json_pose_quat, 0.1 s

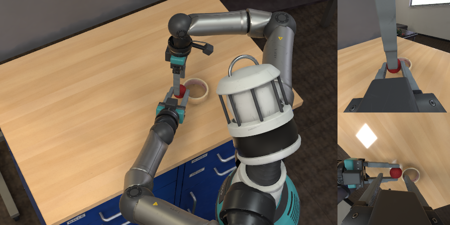R 286 -384 138, -7 10 -99, 2 -99 -11, 62. L 283 -384 92, 0 -93 -36, -100 -3 8, 38. Camera 102 622 1521, 11 -54 -83, -96 -26 4
{"right": {"position": [0.286, -0.384, 0.138], "rotation": [0.052, -0.998, -0.013, 0.034], "gripper": 0.062}, "left": {"position": [0.283, -0.384, 0.092], "rotation": [0.419, 0.606, -0.558, 0.383], "gripper": 0.038}}

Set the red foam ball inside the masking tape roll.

{"right": {"position": [0.285, -0.386, 0.135]}, "left": {"rotation": [0.418, 0.607, -0.557, 0.383], "gripper": 0.037}}
